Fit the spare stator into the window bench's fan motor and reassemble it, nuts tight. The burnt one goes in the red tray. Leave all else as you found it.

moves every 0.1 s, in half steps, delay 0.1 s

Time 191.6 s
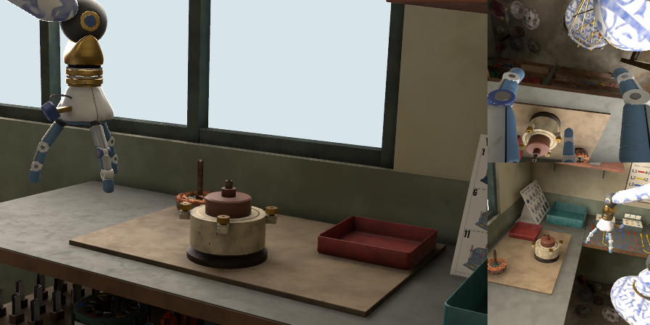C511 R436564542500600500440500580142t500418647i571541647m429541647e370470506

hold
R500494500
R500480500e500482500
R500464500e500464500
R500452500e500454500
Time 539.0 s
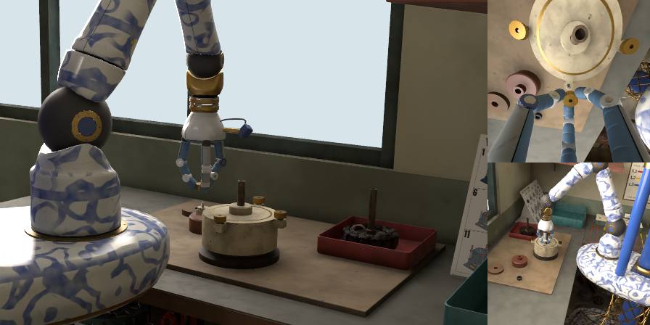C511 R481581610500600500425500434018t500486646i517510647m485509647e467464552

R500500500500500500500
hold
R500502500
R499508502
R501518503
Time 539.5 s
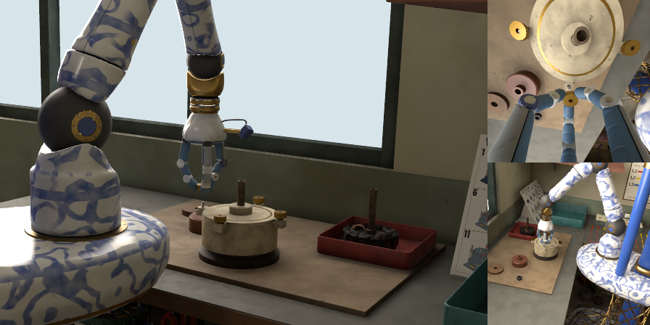C511 R481581610500600500425500434018t500486646i517510647m485509647e467464552

R501524503
R502526501
R500524500
R500518500
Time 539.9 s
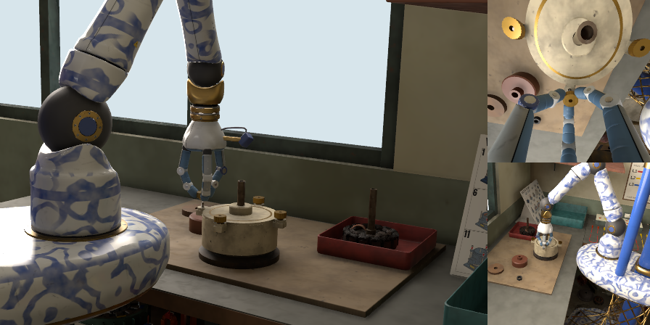C511 R482586610500600500425500434018t500486646i517510647m485509647e470467555

R500510500
hold
R500500500
hold
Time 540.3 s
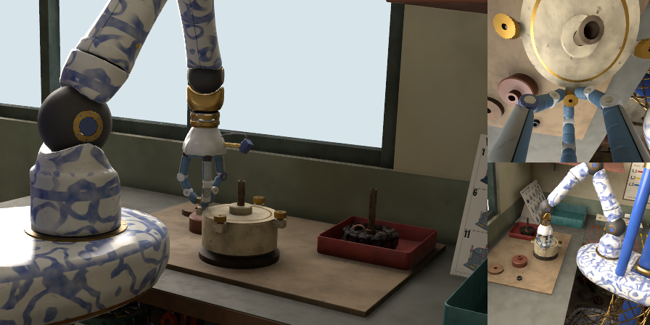C511 R481588610500600500425500434018t500486646i517509647m485509647e470467556

R500500500500502500500
R500502500500514500500i482490490m516490491
R499504497500534500500
R499504497500564500500
R497504496500590500500t500512494i483491491m516491492
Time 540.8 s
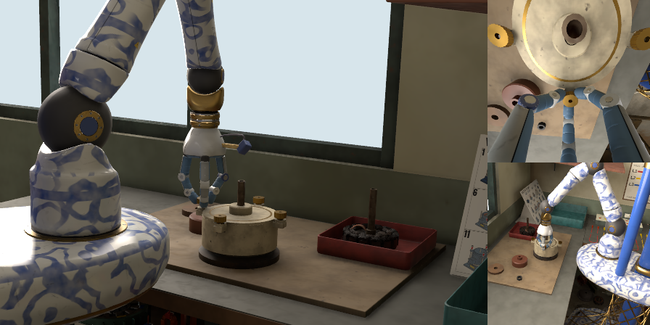C511 R482588610500600500411500455018t500486646i516509647m485508647e468467556

R496504495500602500500
R496504495500600500500
R497504496499564502500
R496504498i485492492m517493492
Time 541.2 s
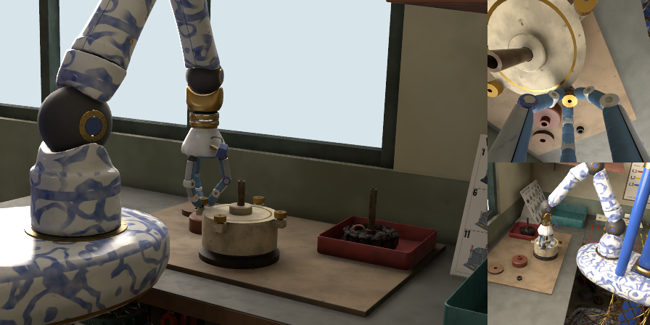C511 R482588610500600501401500516018t500485647i516509646m484508647e464466558

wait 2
Rt500507497i492496496m509496496
Rt500501500i499500500m500499500
Rt500499500i501500500m499500500
Rt500499500i501501500m499501500
R503500506t500498500i502501500m499502500
